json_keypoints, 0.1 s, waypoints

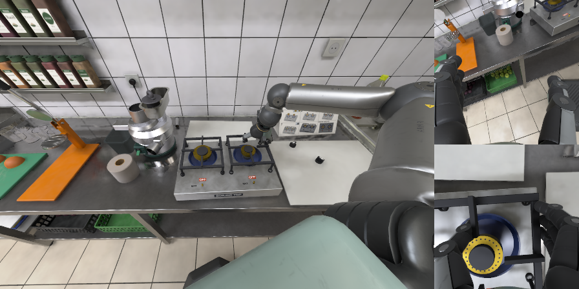R 540 -426 969, 37 -19 -91, -35 -94 6, 94, tips 0 -55 146, 23 50 146, 0 57 146, -23 55 147. L 280 477 1160, 73 -46 -51, -65 -70 -30, 126, tips 0 76 145, 23 -74 147, 0 -74 147, -23 -74 147. Base. Head -24 45. Camera 128 -33 1473, 65 -28 -71, -40 -92 0
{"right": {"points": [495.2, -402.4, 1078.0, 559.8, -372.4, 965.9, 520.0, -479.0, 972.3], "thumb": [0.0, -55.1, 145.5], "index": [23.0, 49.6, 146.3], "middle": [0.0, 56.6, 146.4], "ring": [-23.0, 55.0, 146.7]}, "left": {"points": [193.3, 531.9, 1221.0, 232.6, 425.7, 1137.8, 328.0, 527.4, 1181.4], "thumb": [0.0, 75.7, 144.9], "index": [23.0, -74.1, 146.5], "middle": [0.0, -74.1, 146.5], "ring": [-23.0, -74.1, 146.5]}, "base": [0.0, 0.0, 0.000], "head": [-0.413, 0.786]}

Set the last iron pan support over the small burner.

{"right": {"points": [494.5, -403.7, 1072.6, 555.9, -378.8, 960.8, 521.1, -471.9, 965.2], "thumb": [0.0, -19.4, 141.9], "index": [23.0, 33.3, 146.0], "middle": [0.0, 30.7, 145.5], "ring": [-23.0, 30.0, 145.6]}, "left": {"points": [192.1, 531.6, 1221.3, 231.5, 425.4, 1138.2, 326.9, 527.0, 1182.0]}, "base": [0.5, 0.5, 0.000], "head": [-0.406, 0.786]}
